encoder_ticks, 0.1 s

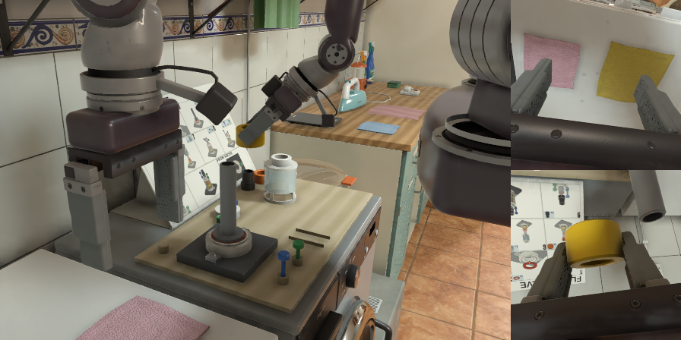R joints -9 24 34 116 -12 -38 1, 488 -91 1100, 66 23 -71, -34 94 -1, 57. L joints 31 19 23 106 0 31 -31, 364 374 1131, 0 0 -100, 0 100 0, 94. Torso joints 901. Base. Camera 86 666 1339, 43 -83 -35, -89 -46 2
1944,2321,2433,3365,1913,1613,2063,57,2404,2263,2315,3258,2048,2405,1692,94,901,0,0,2048

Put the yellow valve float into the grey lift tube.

1848,2328,2422,3340,1987,1644,2064,47,2404,2263,2315,3258,2048,2405,1691,94,901,0,0,2048
